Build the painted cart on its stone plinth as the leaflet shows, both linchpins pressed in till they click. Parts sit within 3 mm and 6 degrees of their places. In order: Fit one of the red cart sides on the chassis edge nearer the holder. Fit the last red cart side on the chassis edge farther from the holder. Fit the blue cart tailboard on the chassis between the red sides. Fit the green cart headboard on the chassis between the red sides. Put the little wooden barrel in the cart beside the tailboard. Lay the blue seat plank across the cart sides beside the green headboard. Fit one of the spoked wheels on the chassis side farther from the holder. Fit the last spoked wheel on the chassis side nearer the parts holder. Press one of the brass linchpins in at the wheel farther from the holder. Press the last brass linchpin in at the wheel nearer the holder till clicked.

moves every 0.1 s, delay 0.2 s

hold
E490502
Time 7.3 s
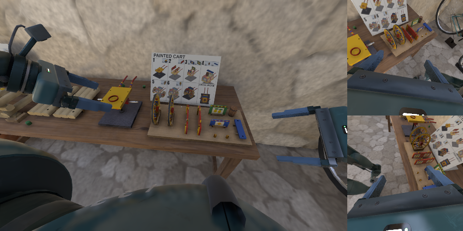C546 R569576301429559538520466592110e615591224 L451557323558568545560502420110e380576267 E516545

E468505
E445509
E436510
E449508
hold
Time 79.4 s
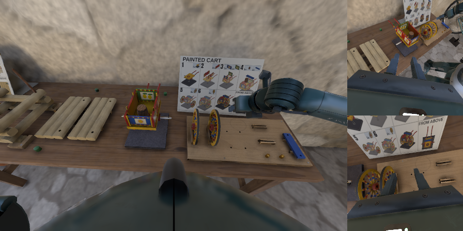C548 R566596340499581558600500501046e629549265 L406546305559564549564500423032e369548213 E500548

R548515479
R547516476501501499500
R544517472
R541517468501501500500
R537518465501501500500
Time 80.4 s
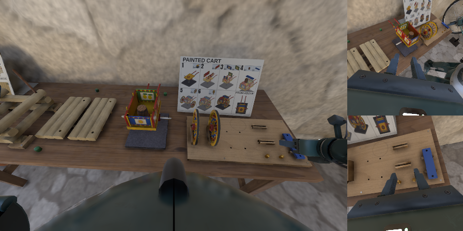C548 R612616311502579561600500497046e633532218 L406547305559564549564500423032e369549213 E500548

R537513491
R526509494501501500500
R514504498
hold
hold
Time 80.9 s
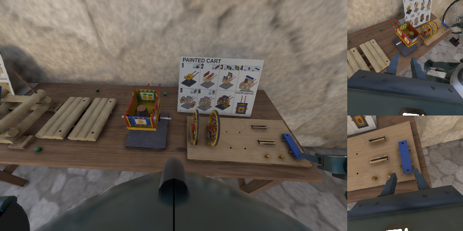C548 R632624304503579562600500495046e632528216 L406547305559564549564500423032e369549213 E500548

hold
R500500500
R500501500
R499508502499500501500
R498515504
R499521505499501501500
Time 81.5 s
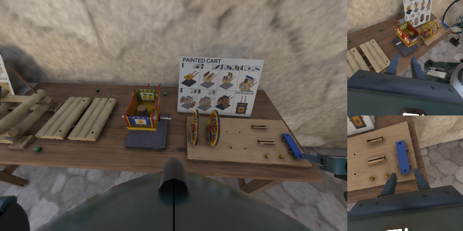C548 R633625304503579562600500495046e632528216 L406547305559564549564500423032e369549213 E500548

R499521506
R500519505
R500515504
R500508502
hold
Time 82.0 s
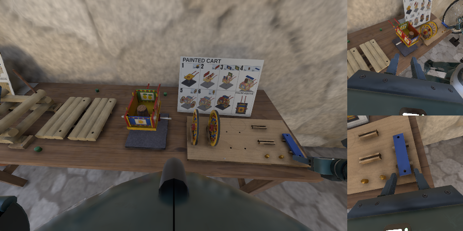C548 R633635306502579561600502494046e634536221 L406547305559564549564500423032e369549213 E500548

hold
R500500500500500500460
R500500500500500500460
R500500500500500500460
R499500500500500500463
hold
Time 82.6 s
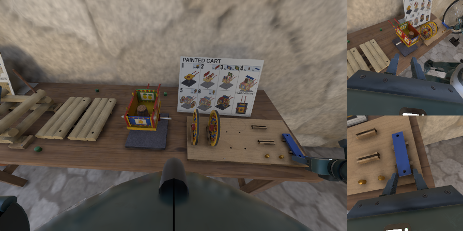C548 R633636307502579561600501494037e634537222 L406547305559564549564500423032e369549213 E500548

R500500500
hold
hold
R497488501500499500500
R493475503500498500500
R483467506500495500500
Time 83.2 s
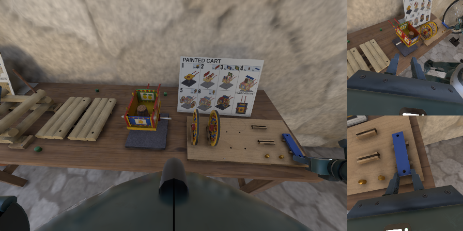C548 R632634307502579561600502495031e634536221 L406547305559564549564500423032e369549213 E500548

R472463511500491500500
R463465514500489500500
R457469516500487500500
R455473517500487500500
R453476517500486500500
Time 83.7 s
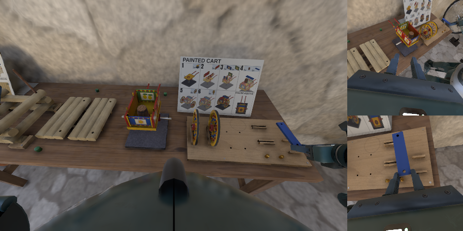C548 R619618312494580560600501508031e633527220 L406547305559564549564500423032e369549213 E500548

R452478517501486501500
R451480517501486501500
R451481518500485500500
R451481518500485500500
R451482518500486500500
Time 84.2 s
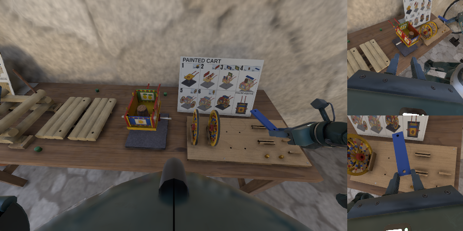C548 R594605321478579557594501534031e634530226 L406547305559564549564500423032e369549213 E500548

R450484517500486500500
R450485517501485501500
R451485518501485501500
R450485518500485500500
R450487517500485500500
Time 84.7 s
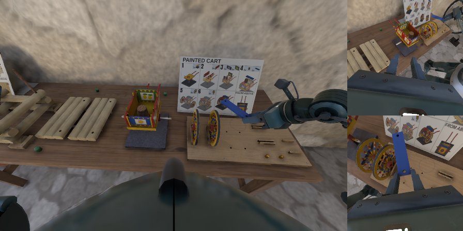C548 R567596330464579549581501558031e635543243 L406547305559564549564500423032e369549213 E500548

R450488517500485500500
R449488517500485500500
R449489517501485500500
R450490517501485501500
R450490517500485501500
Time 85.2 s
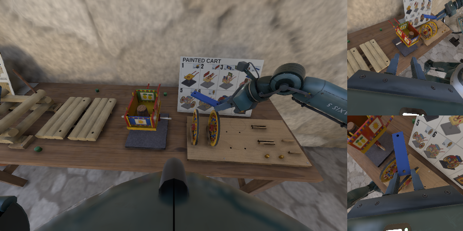C548 R540589340452579537562501579031e625557269 L406547305559564549564500423032e369549213 E500548

R450491517500485500500
R449492517501485500500
R450493517501485500500
R450495517500485500500
R450497516500485500500
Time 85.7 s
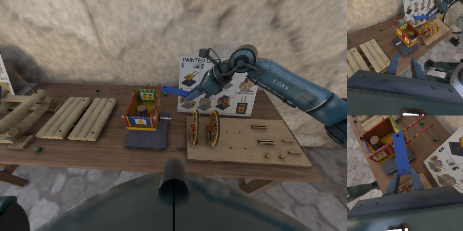C548 R513585349443579522537500593031e605561292 L406547305559564549564500423032e369549213 E500548

R451499516501485501500
R455501515501486501500
R466504512500490500500
R477507508500493500500
R489505504
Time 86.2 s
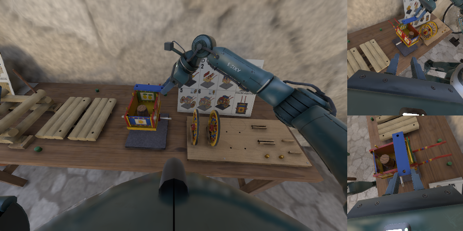C548 R487584357439579506510500600031e579559306 L406547305559564549564500423032e369549213 E500548

hold
hold
hold
hold
R500502501
R501504501
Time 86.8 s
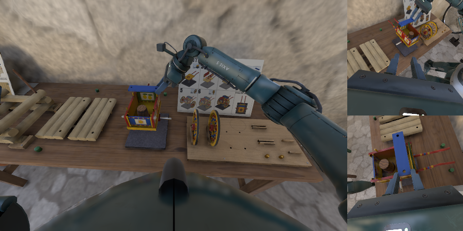C548 R483586359439579504506500600031e572558308 L406547305559564549564500423032e369549213 E500548

R500505500
R500505500
R500505500
R501505500
R501505501
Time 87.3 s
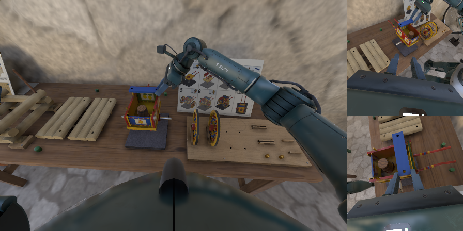C548 R483588359439579504506500600031e572559308 L406547305559564549564500423032e369549213 E500548

R500505501
R500504500
R500503499
R500503500
R500504500
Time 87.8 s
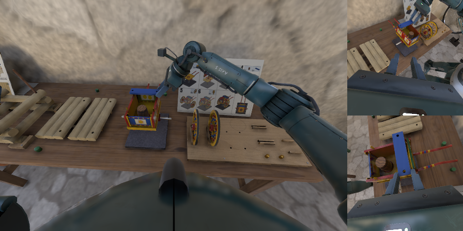C548 R483590359439579504506500600031e572561308 L406547305559564549564500423032e369549213 E500548

R500505500
R500506500
R500506500
R500505500
R500505500
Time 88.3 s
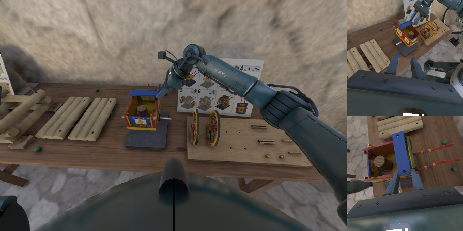C548 R483593359439579503506500600031e572562307 L406547305559564549564500423032e369549213 E500548

R500505500
R500504500
hold
hold
R500500500500500500500
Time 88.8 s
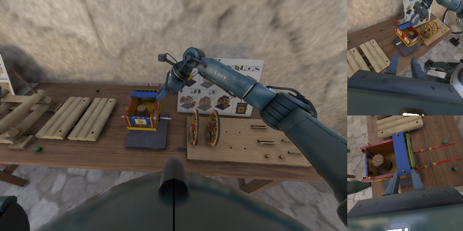C548 R483594359438579504506500600031e572563307 L406547305559564549564500423032e369549213 E500548

hold
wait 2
R500500500500500500510
R500500500500500500509
hold
hold
